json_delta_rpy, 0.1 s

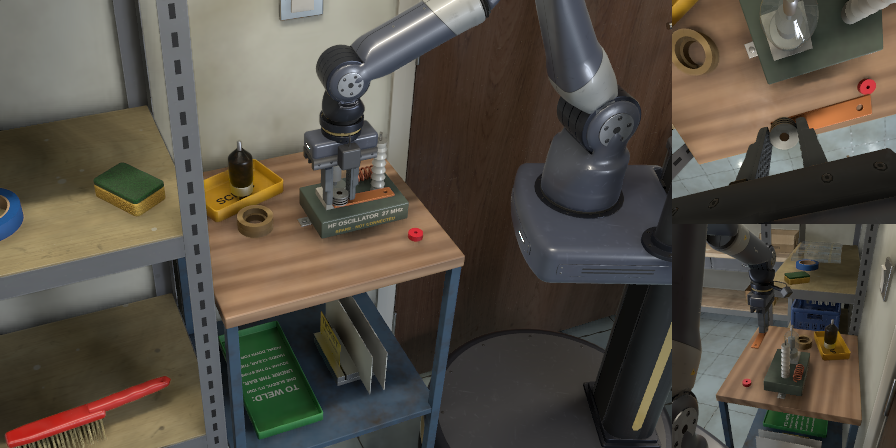R 513 142 127, 0 0 -100, -92 -38 0, 30. Base. Camera 536 1279 954, -1 -79 -62, -100 0 2

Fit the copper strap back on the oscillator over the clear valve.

{"arm": {"position": {"x": 0.5, "y": -5.2, "z": 20.0}, "grip": 0.00}}
